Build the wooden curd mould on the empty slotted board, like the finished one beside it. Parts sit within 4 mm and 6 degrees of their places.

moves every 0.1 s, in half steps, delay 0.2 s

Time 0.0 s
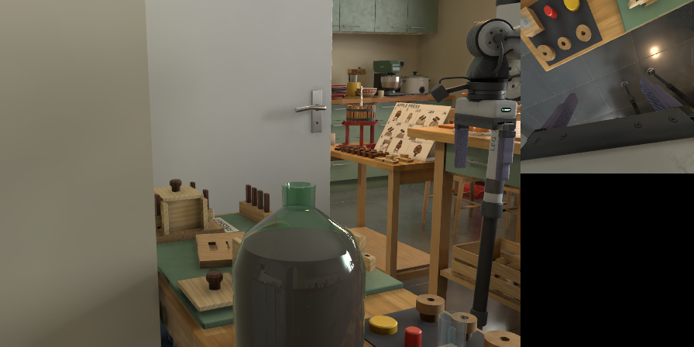C511 R599548496498600501475499597110e690499498

hold
B505500500
B518498500
B531497500
B535497500
B528498500
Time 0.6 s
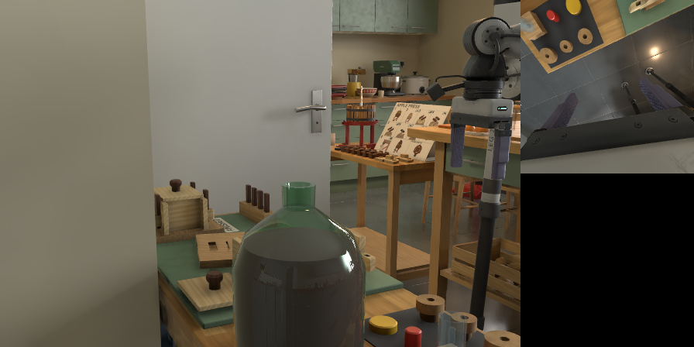C511 R590548492498600501475499597110e684499496

B513499500
hold
hold
hold
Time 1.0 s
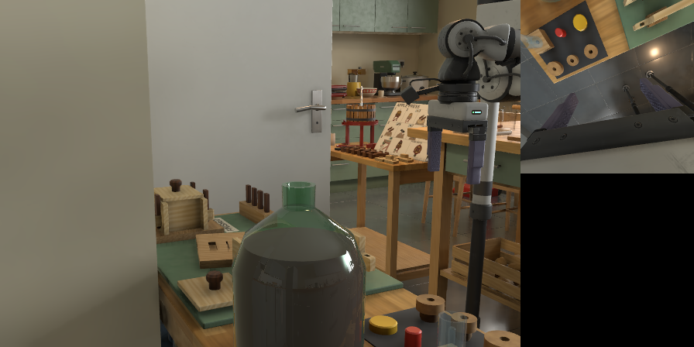C511 R585548490498600501475499597110e676499493

hold
hold
hold
R471504510496498509500
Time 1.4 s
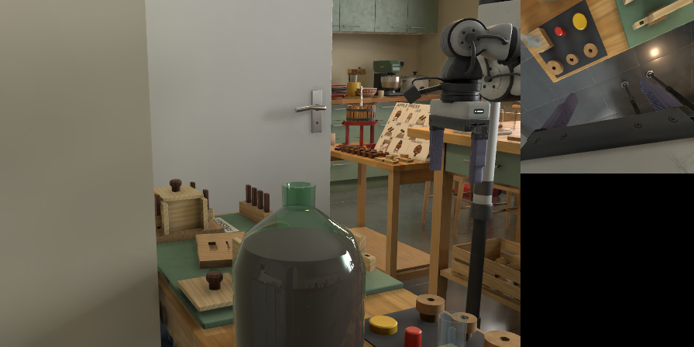C511 R586548490498600501475499597110e677499493

R440512520492496519500
R420520527491494524500
R413524529490494527500
R409528531490494530500
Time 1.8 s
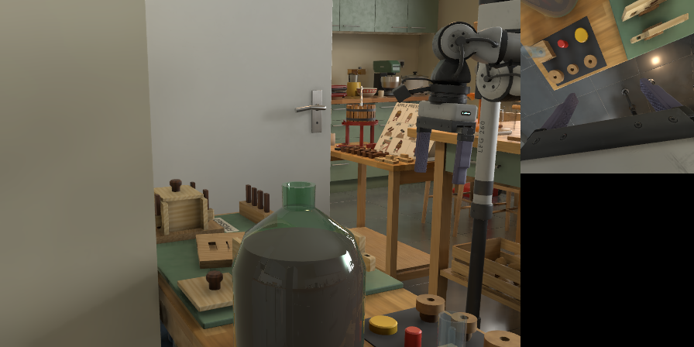C511 R572552495484599495472500596110e673502491

R407530532488494531500
R409532531490492530500
R410532529490492530500
R410534529490494530500
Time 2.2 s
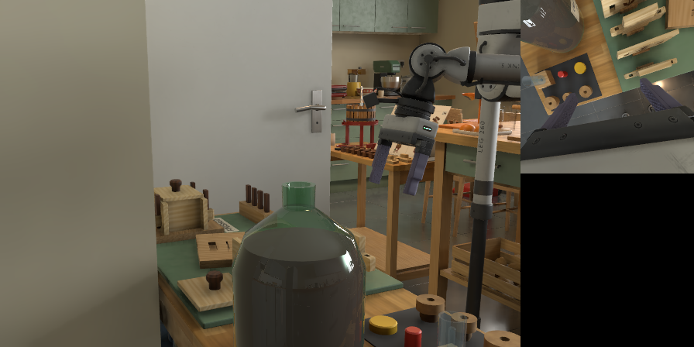C511 R555557501467593487467501594110e663509488

R411534530489494528500
R412534532490494527500
R412534532490494527500
R413536529490494527500
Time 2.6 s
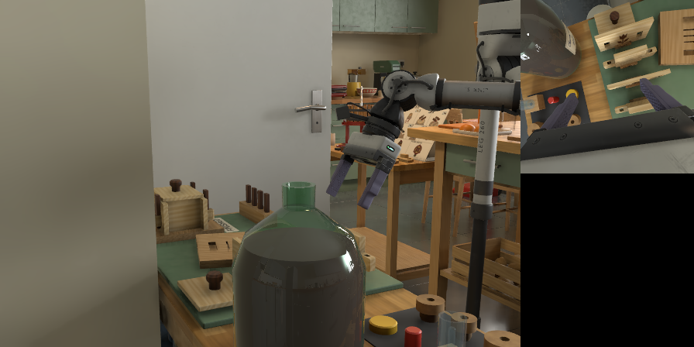C511 R533566508448582478462501592110e650518487

R419536528491496524500
R433534524495496515500
R450528518497498507500
R473518509
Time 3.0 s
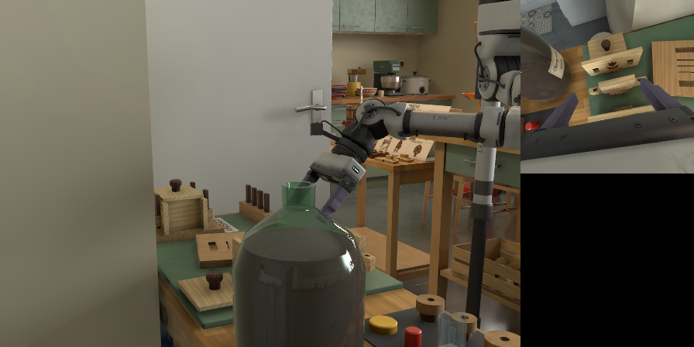C511 R518573514438574472459500591110e636530489

R492506502
hold
hold
R492524495
R483550491
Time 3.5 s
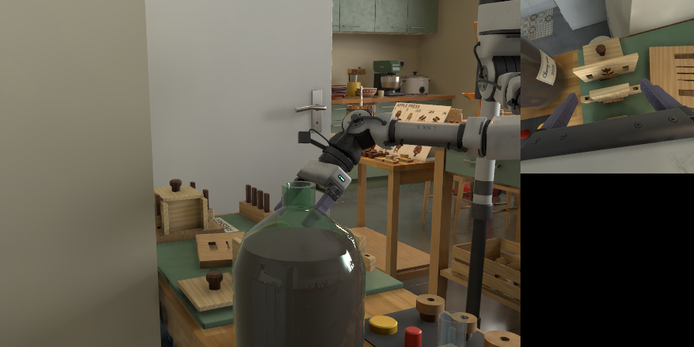C511 R515575515437573472459500591110e632532490

R481558492502500499500
R484548493
R490540495
R492530495
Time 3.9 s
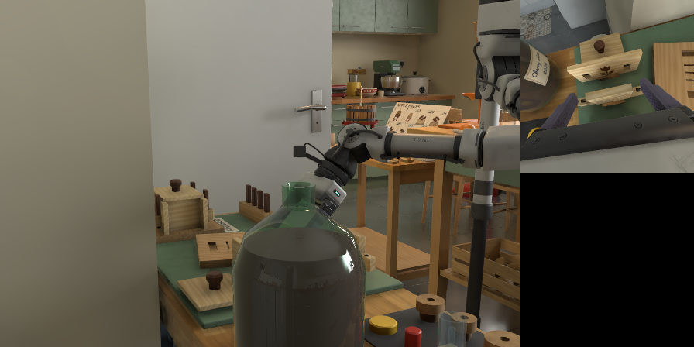C511 R512585514438573472459499591110e630537492

R497518499
hold
hold
R500498500500500500471
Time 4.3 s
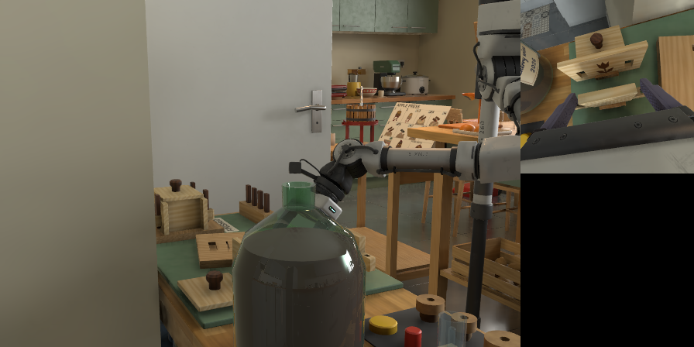C511 R510590513438573472459499591110e630540493

hold
hold
hold
hold
hold
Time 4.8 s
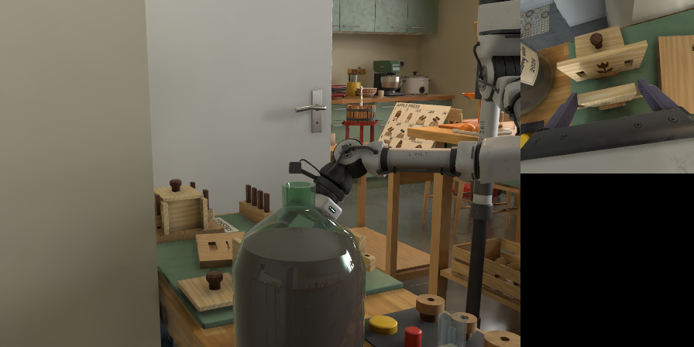C511 R510590513438573472459499591089e630540493

R499496498
R500476500
R498454504
R483448518500502500500
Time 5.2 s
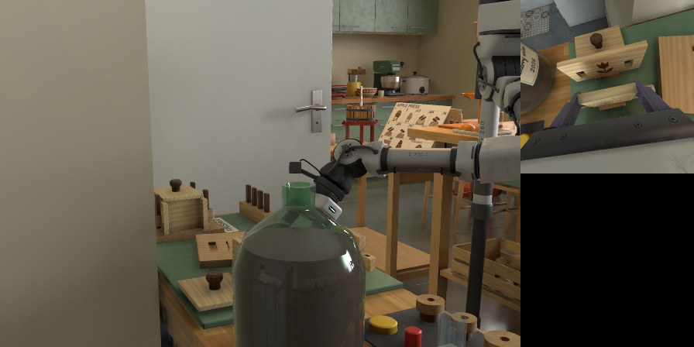C511 R510588513438573472459499591089e630539493

R466452537500506500500e455468499
R450460553500508500500
R441466566500510500500
R436472571500512500500
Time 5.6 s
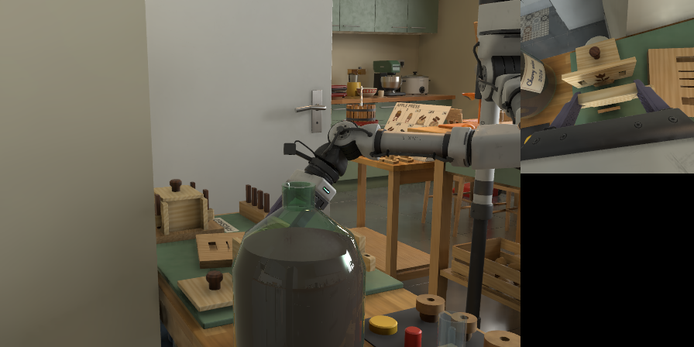C511 R504578520437573475462499593089e621533493

R433480575500514500500
R433488575499514503500
R433492575499514503500
R433500575500514500500e428490539
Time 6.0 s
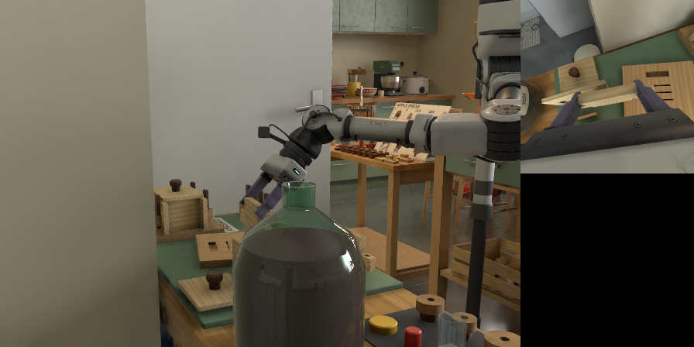C511 R491573534435574480470499595089e604531499

R434510573500514500500
R438522568500512500500
R447534563500510500500
R465542542501506502500
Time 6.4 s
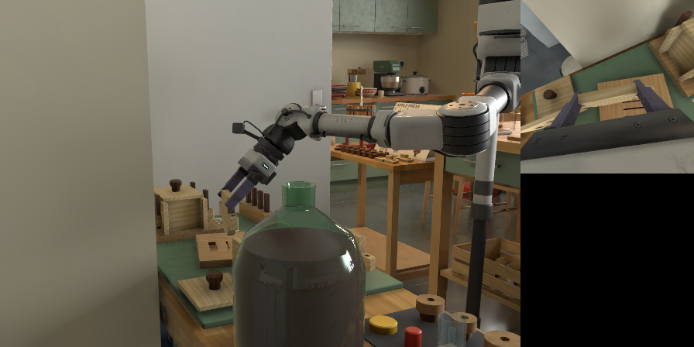C511 R475575553433573488481499598089e589530509

R481544523501504502500
R494528509
hold
hold
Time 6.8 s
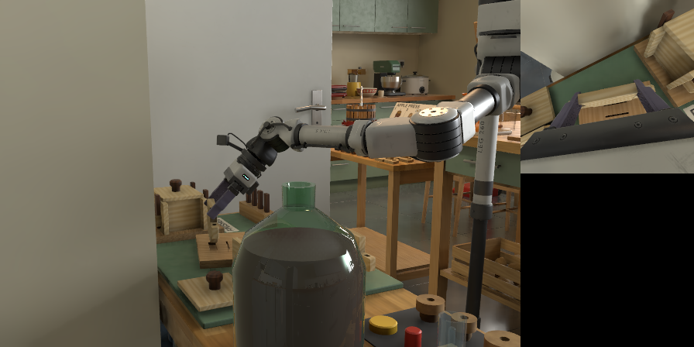C511 R470583559433573490485499599089e584534514

hold
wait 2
R500504500
R501506502501498502500
R501508502
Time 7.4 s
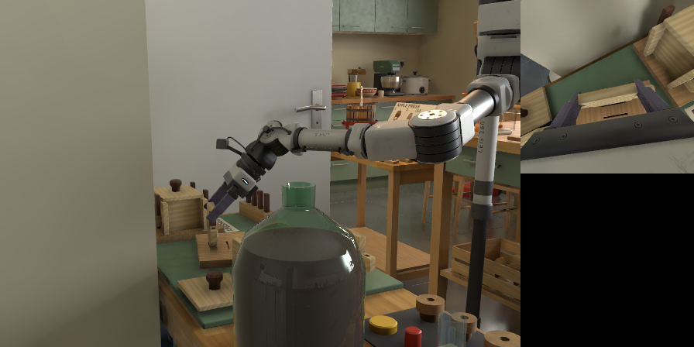C511 R470584559433573490484499599089e584535514

R500508500
R500510500
R500510500
R500508500
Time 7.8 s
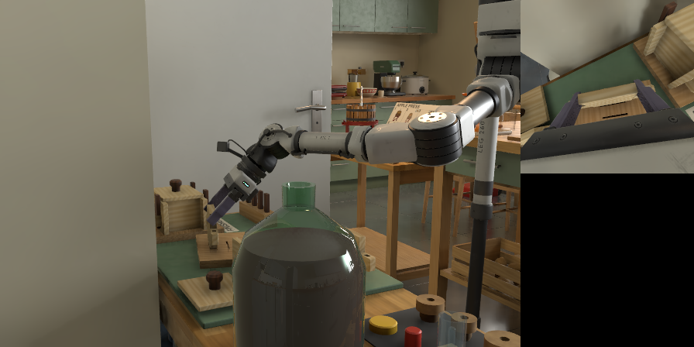C511 R470586559432573490483498599089e585536515

R500508500
hold
hold
R501502502500500500515
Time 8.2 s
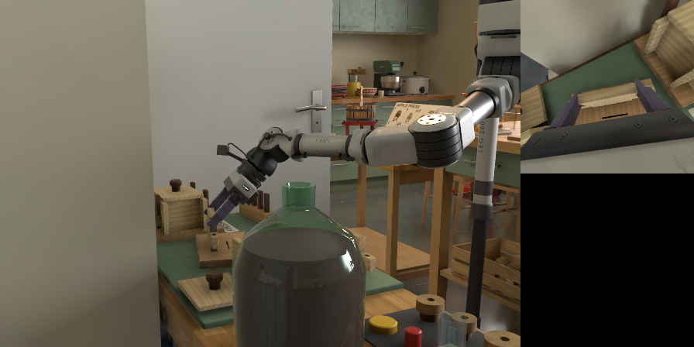C511 R470587559432573490483498599089e585537515

hold
hold
hold
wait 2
R500496500
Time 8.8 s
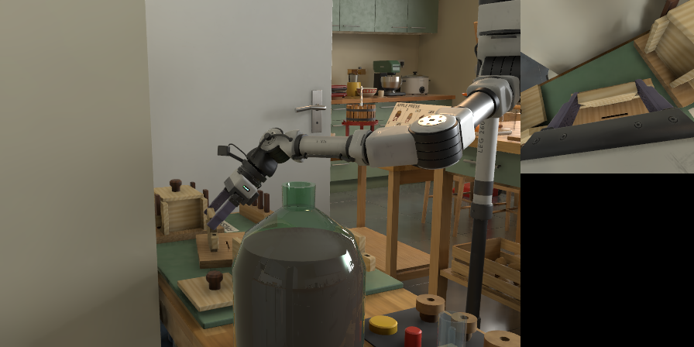C511 R470587559432573490484498599104e585537515

R507474500
R516452500
R529448494e515470475
R545456489499498498500
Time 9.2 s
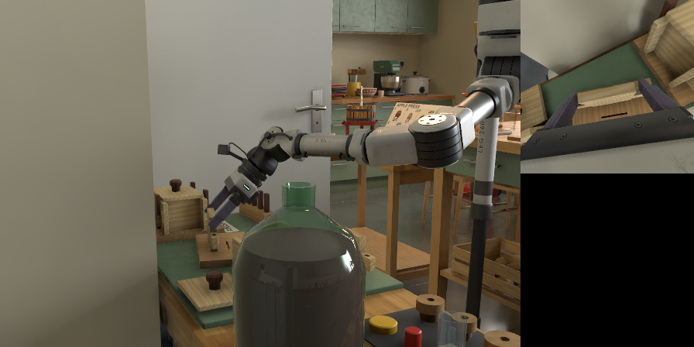C511 R471584560432573490484498599104e586535513

R571470478500494496500
R591480469501492495503
R601488462501490495500
R603494461501488495500
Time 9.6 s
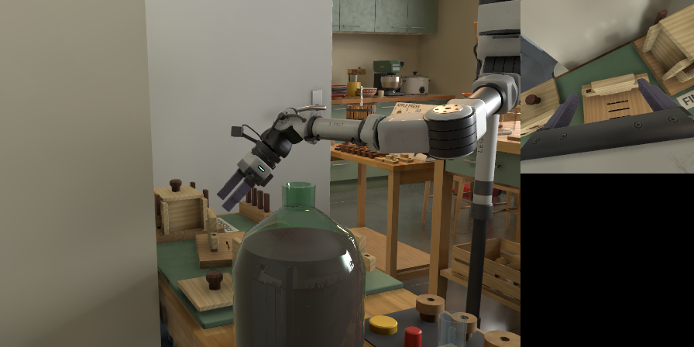C511 R483575556434574488481499598104e595531504

R603500461503488493500
R603502461503490493500
R605504460501490495500
R605506460501488495500e590496471
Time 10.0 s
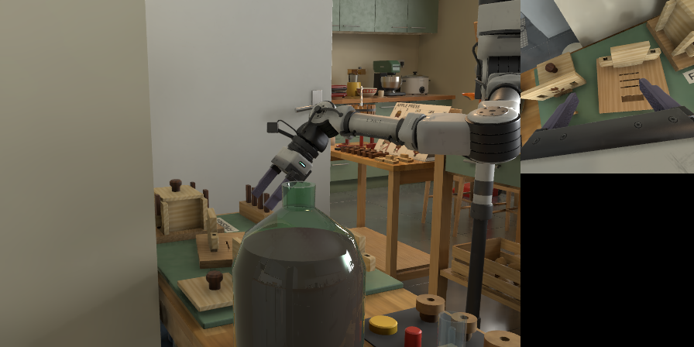C511 R509574546438577483472498596107e612532496

R603510459503488493500
R601510458502488492500
R601514458500488493500
R596518461501488495500
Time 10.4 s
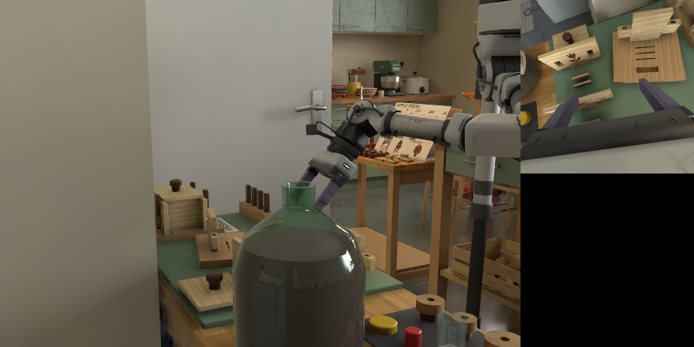C511 R528575538442579480465498594107e633532490

R574518467502492496500
R548518478501496497500
R523514488
hold
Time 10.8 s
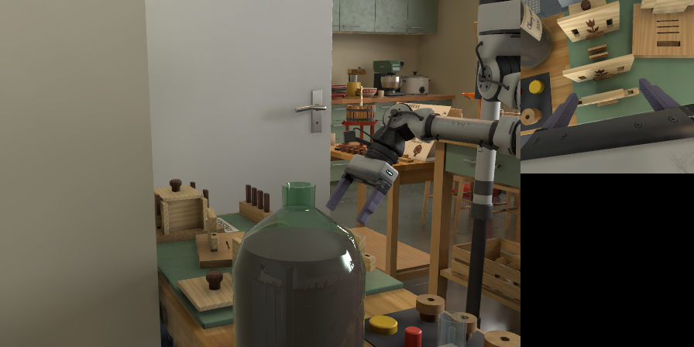C511 R546578531446581477459499591107e652532490

hold
hold
R493518497
R487536494
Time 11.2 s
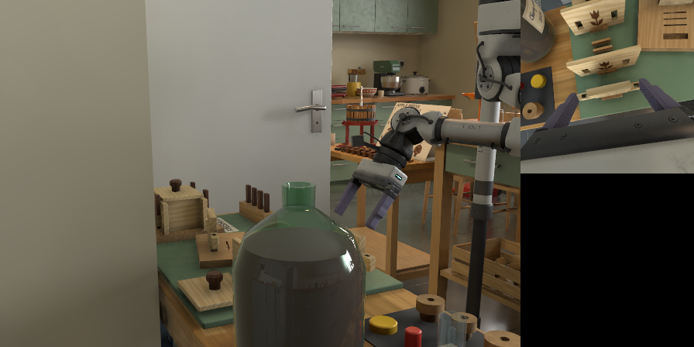C511 R548580530446581476459499591107e653532490

R487538494
R488532496
R492528498
R496524498
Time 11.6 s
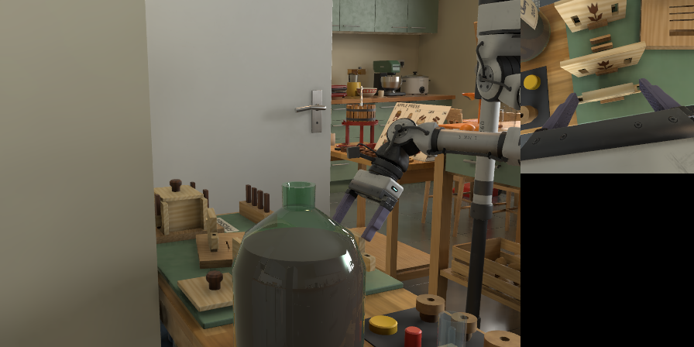C511 R545588528446581476458499591107e651536491

R497514499
hold
hold
R500498500499500498474
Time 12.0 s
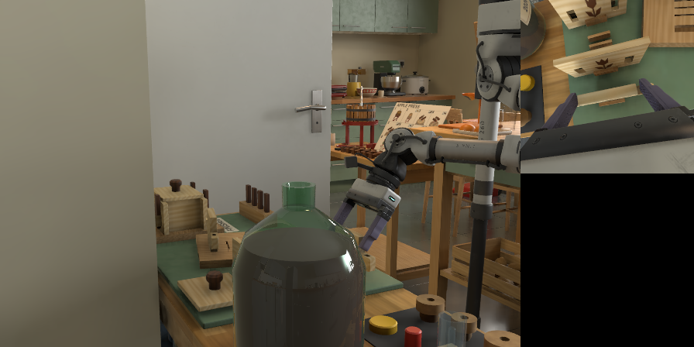C511 R545591528446581476459499591107e651538492

hold
R500500500
hold
hold
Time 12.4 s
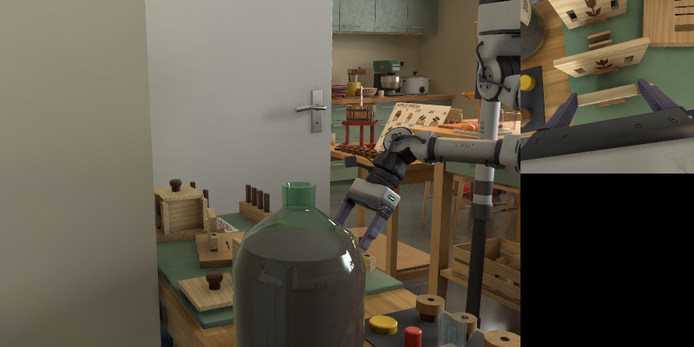C511 R545590528447581476459500591089e651538491

hold
R500496500
R500472500
R497444502e491470489
R485426509500502500500e471460487
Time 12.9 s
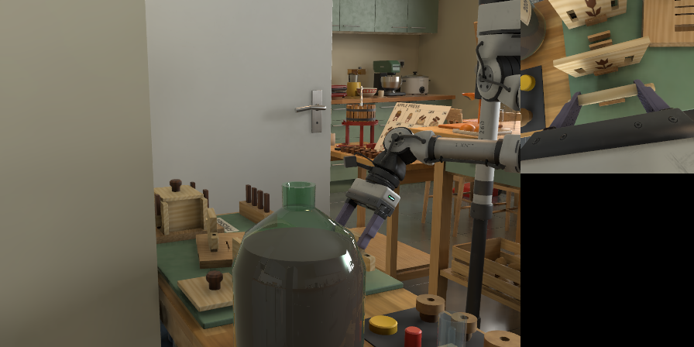C511 R545590528447581476458500591089e650537491

R468422521500504500500e451464488
R449434535500508500500e426472493
R435450546500510500500e408478499
R423466554500512500500e401482506
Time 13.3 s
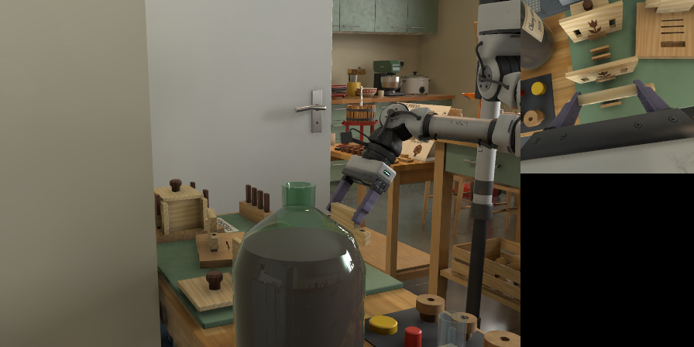C511 R538572533446582478462500592089e640529489

R418480558501514502500
R418494561501514502500
R417506560501514502500
R418516558501514502500
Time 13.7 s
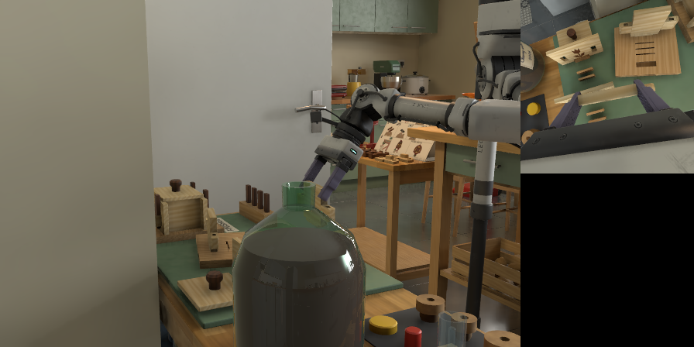C511 R521568546445582484471499596089e618527492

R423526558498514501500
R428540555498514501500
R436554548501512502500
R457558533501508502500
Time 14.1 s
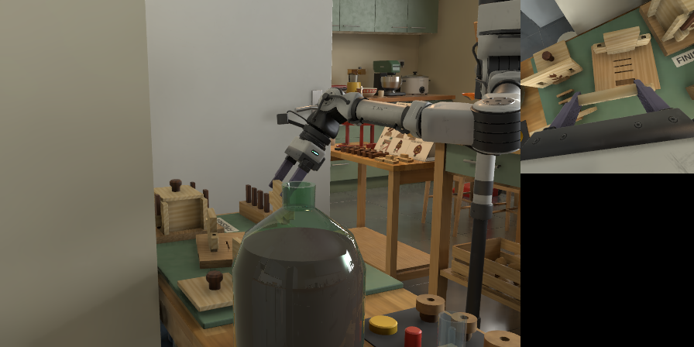C511 R504573559443582489481500598089e601529500

R477552516
R491532505
hold
R500502500
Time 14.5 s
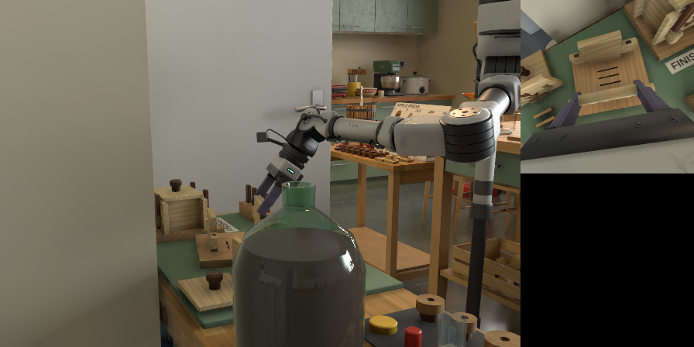C511 R497583563442581492484499599089e596534505

hold
hold
R502504499
R502506499
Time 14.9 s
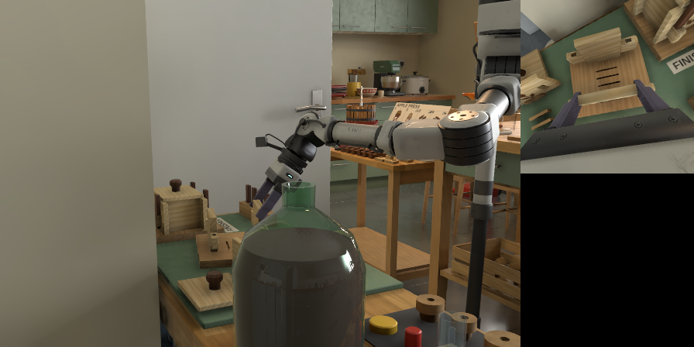C511 R497584564442581492484499599089e596534505

R500508500
R500510500
R500510500
R500508500
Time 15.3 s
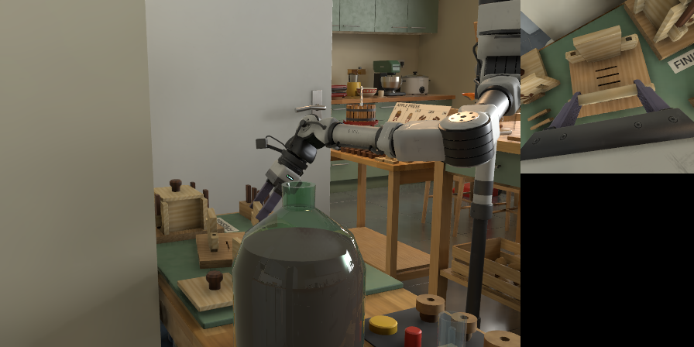C511 R497586564442581492484499599089e596535505

R500508500
R500508500
R500506500
hold
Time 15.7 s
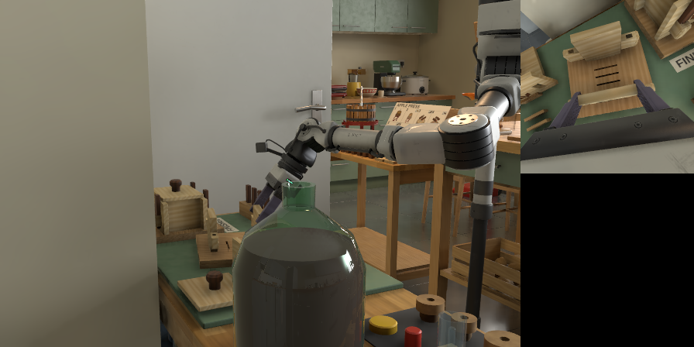C511 R497587564442581492484499599089e596536505

hold
R500500500
hold
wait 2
R500500500500500500514
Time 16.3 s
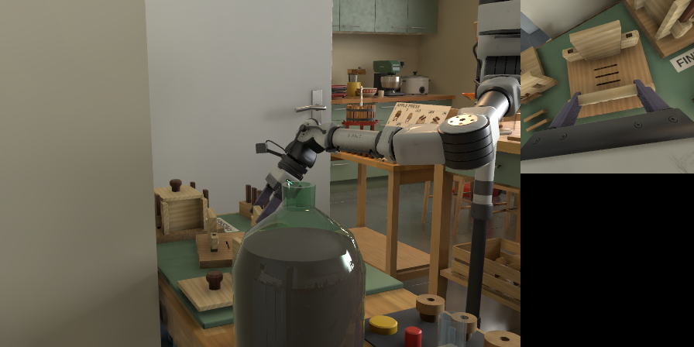C511 R497587564442581491484499599089e596536505

hold
hold
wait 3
R503492501
R510470501
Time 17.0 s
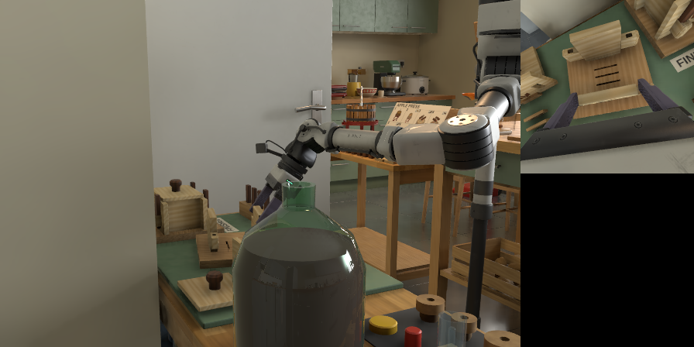C511 R497587564442581491484499599103e596536505

R515454498500496500500
R513452494500486500500
R509458488498476501500
R505466478498470501500
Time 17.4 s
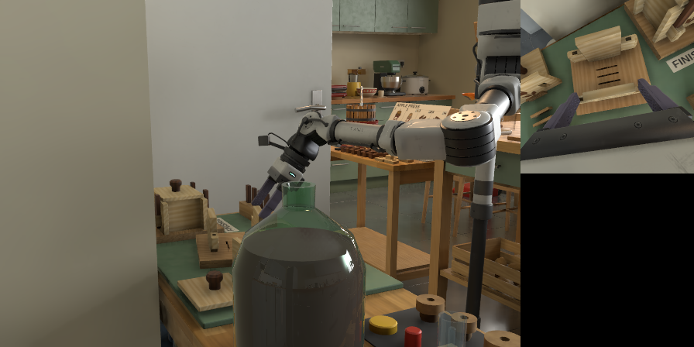C511 R499580563442581490482499598103e596533504

R502474468497466499493
R499482463497464499500
R498488462497464502483
R496492458497464502500
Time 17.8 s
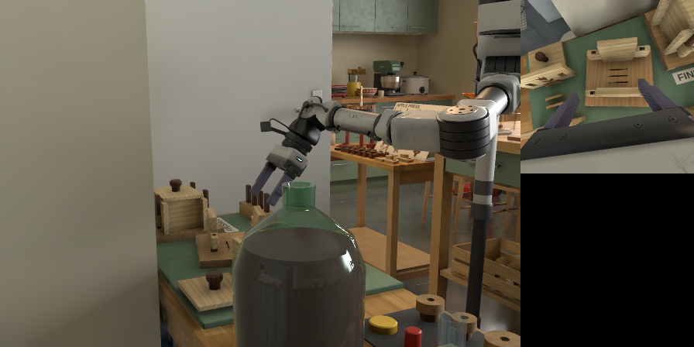C511 R500573557447581474456501590103e593531506

R496494455496462500474
R496498455496462500500e481490511
R494500455497464502491e481472507
R494502455497464502500e480462505
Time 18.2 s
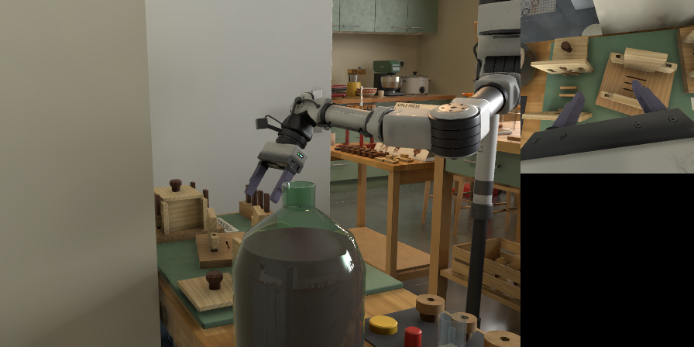C511 R500572547456579458433502574077e589530508

R494502455497464502491e479462508
R493504453498464501500e480466510
R494504452498464501491e478468513
R495506454496464500500e479466512
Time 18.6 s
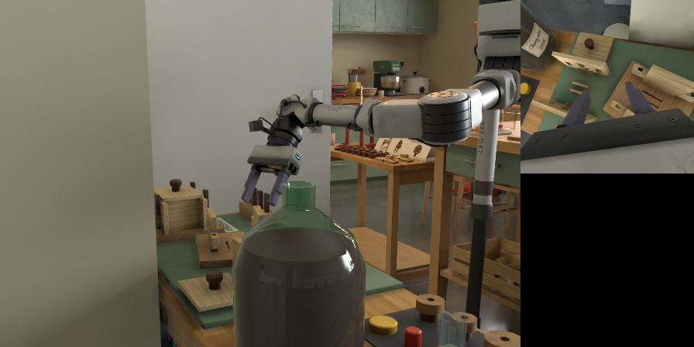C511 R498572539467578447417503556060e585522510

R494506455496464500491e479472515
R494508455498464501500
R494508455498464501496
R495510456497464502500e478494522
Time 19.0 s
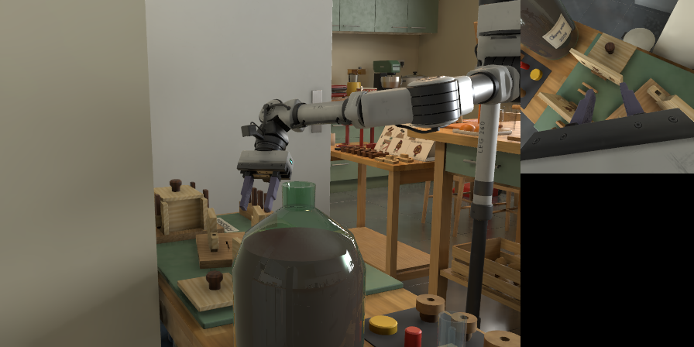C511 R497574529483577438405503531042e580518513

R494512459497464502500e474488527
R493510457497464502500e476494526
R494512459497466502500e479510527
R495512461496466500500e476516531
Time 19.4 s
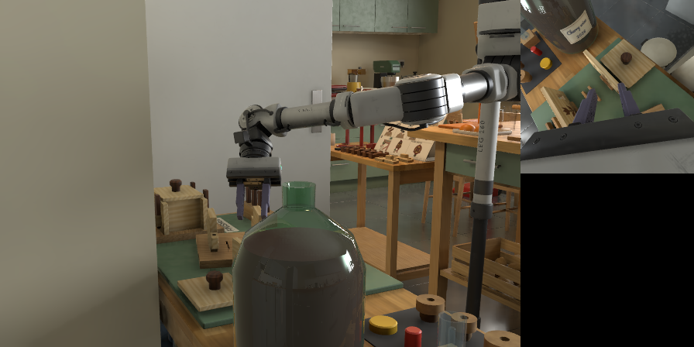C511 R495576518502575434400502500038e575517519

R497512464497464502500
R498516469497464502500
R500514472497466502500
R500512481498472501500
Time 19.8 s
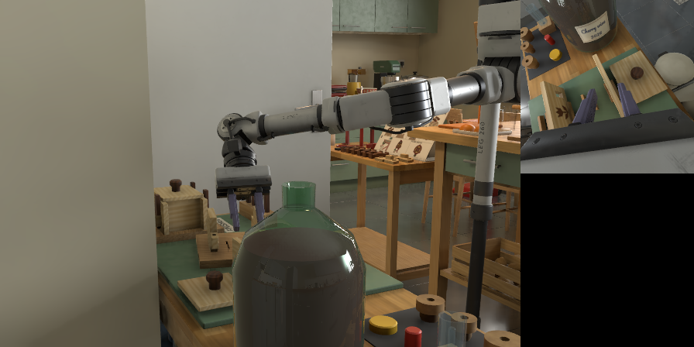C511 R494579510519574435404501473038e570520526

R501508490498480501500
R502504496
R502502499
hold
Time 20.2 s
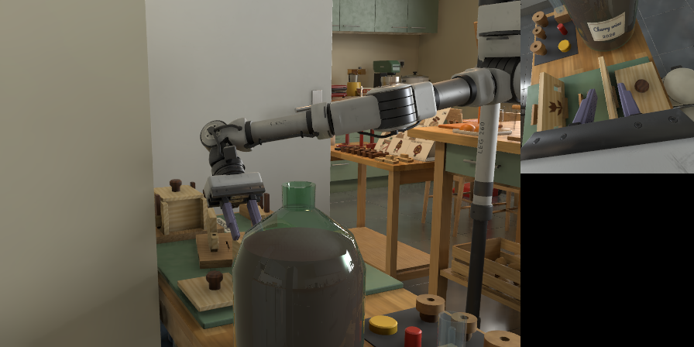C511 R495582507529573438409500458038e566522532

hold
R504520495
R507538489501500502500
R507542489
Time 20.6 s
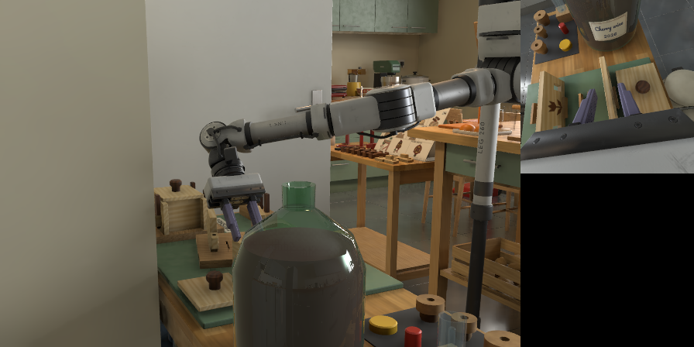C511 R495582507528573438409500458038e567523532

R505534492
R504530495
R501524495
R502514496
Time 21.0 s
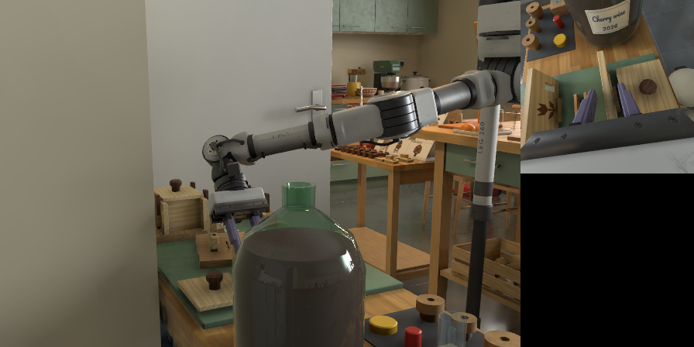C511 R496590505528574438409500458038e568527532

hold
hold
R500500500500500500469
hold
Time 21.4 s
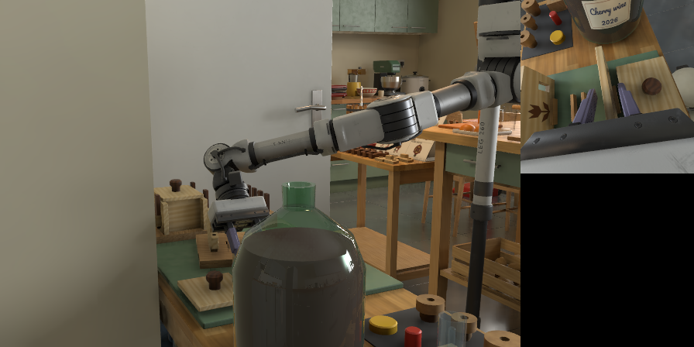C511 R497593504528574438409500458038e568528532

hold
hold
hold
hold
R500496500
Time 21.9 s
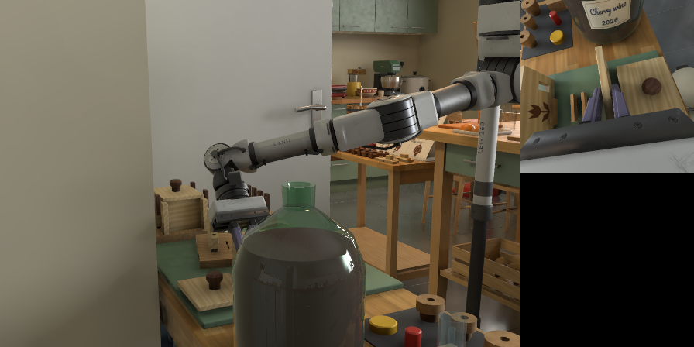C511 R497593504528574438409500458011e568528532

R500470500500504500500
R497442499500510500500
R497432502500522500500
R495438508500532500500
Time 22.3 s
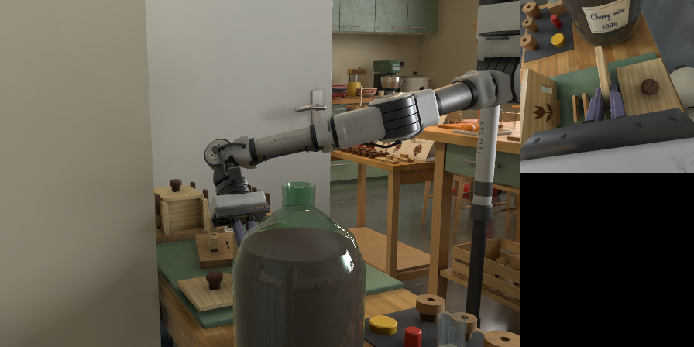C511 R496587504526574437408500462011e569524528

R495450510500536500500
R492462514500536500500
R491472517500536500500
R492478519500536500500
